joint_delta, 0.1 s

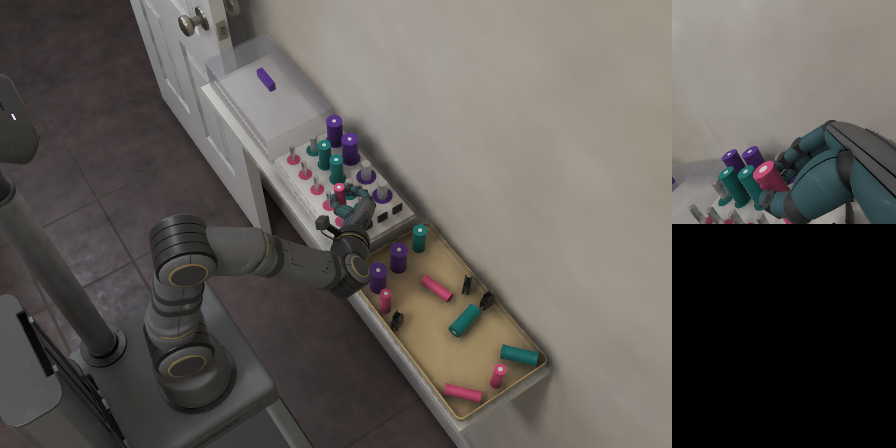R joints 12 6 -5 130 95 63 -57, 457 90 141, 1 94 -35, 100 -1 1, 16, tips 13 24 104, 18 51 105, 4 52 105. Torso joints 478. Base. Camera 12 -651 1347, 28 48 -83, 83 -56 -4

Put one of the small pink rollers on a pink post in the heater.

R508534500503538548480485t501513496i499491497m500495498 B500500500
